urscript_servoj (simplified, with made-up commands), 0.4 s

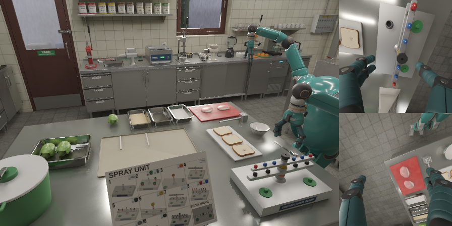R joints -3 147 14 63 -37 105 85, 386 -456 442, 0 0 -100, 0 100 0, 126, tips 0 -75 146, 12 74 147, -12 74 147. L joints 84 89 -48 73 -85 111 122, 460 519 272, 1 -1 -100, -43 90 -1, 88, tips 0 53 145, 12 -52 146, -12 -52 147. Torso joints 470. Base. Camera 973 1376 812, 4 -90 -44, -100 -4 0
right: servoj([-0.0500, 2.5605, 0.2410, 1.1048, -0.6385, 1.8412, 1.4861])
right: rq_move(0)
right: set_thumb([0.000, -0.075, 0.146])
right: set_index([0.012, 0.074, 0.147])
right: set_middle([-0.012, 0.074, 0.147])
left: servoj([1.4577, 1.5517, -0.8396, 1.2669, -1.4857, 1.9341, 2.1319])
left: rq_move(77)
left: set_thumb([0.000, 0.053, 0.145])
left: set_index([0.012, -0.052, 0.146])
left: set_middle([-0.012, -0.052, 0.147])
set_torso([0.470])
set_base([0.000, 0.000, 0.0000])

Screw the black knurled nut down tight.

right: servoj([-0.0546, 2.5605, 0.2419, 1.1059, -0.6375, 1.8387, 1.4863])
left: servoj([1.7839, 1.5459, -1.1006, 1.4123, -1.3302, 1.9738, 2.3648])
left: rq_move(73)
left: set_thumb([0.000, 0.054, 0.145])
left: set_index([0.012, -0.053, 0.146])
left: set_middle([-0.012, -0.053, 0.146])
